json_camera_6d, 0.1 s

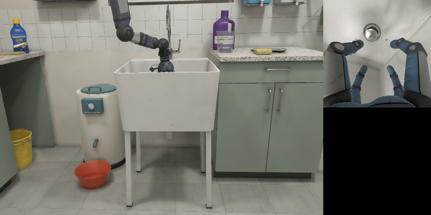R 38 -150 1679, 12 92 38, 33 -39 86, 88, tips 0 -52 147, 51 0 147, 0 51 147, -51 0 147. Base. Camera 1097, -2 -95 -30
{"arm": {"position": [0.038, -0.150, 1.679], "rotation": [-0.935, -0.026, 0.353, 0.334, -0.393, 0.856], "gripper": 0.088, "thumb": [0.000, -0.052, 0.147], "index": [0.051, 0.000, 0.147], "middle": [0.000, 0.051, 0.147], "ring": [-0.051, 0.000, 0.147]}, "base": [0.000, 0.000, 0.000]}

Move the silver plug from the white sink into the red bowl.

{"arm": {"position": [0.052, -0.117, 1.672], "rotation": [-0.974, -0.032, 0.226, 0.224, -0.318, 0.921], "gripper": 0.088, "thumb": [0.000, -0.052, 0.147], "index": [0.052, 0.000, 0.147], "middle": [0.000, 0.052, 0.147], "ring": [-0.052, 0.000, 0.147]}, "base": [0.000, 0.000, 0.000]}
